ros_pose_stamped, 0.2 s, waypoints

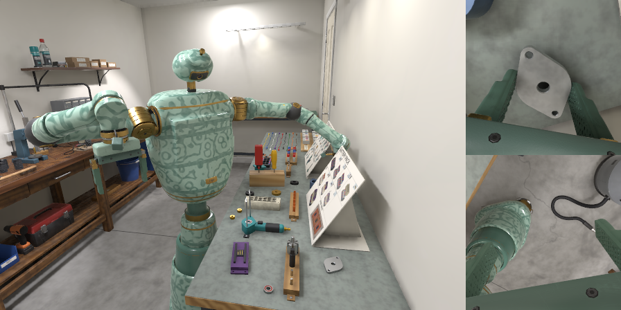R 328 -412 325, 0 0 -100, 0 -100 0, 110. L 374 644 35, 0 0 -100, -5 100 0, 57. Base. Camera 1080 -610 613, -75 59 -29, 63 78 -4
right_pose: {position: {x: 0.3283, y: -0.4121, z: 0.3252}, orientation: {x: -1.000, y: 0.000, z: 0.001, w: 0.002}}
right_gripper: {position: 0.1100}
left_pose: {position: {x: 0.3742, y: 0.6441, z: 0.0354}, orientation: {x: -0.024, y: 1.000, z: -0.001, w: 0.001}}
left_gripper: {position: 0.0575}
base: {forward: 0.0000, left: 0.0000, turn_left: 0.000}

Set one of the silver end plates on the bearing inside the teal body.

right_pose: {position: {x: 0.3281, y: -0.4124, z: 0.3251}, orientation: {x: -1.000, y: 0.000, z: 0.001, w: 0.002}}
left_pose: {position: {x: 0.3742, y: 0.6440, z: 0.0423}, orientation: {x: -0.025, y: 1.000, z: -0.001, w: 0.002}}
left_gripper: {position: 0.0471}
base: {forward: 0.0001, left: 0.0000, turn_left: 0.000}
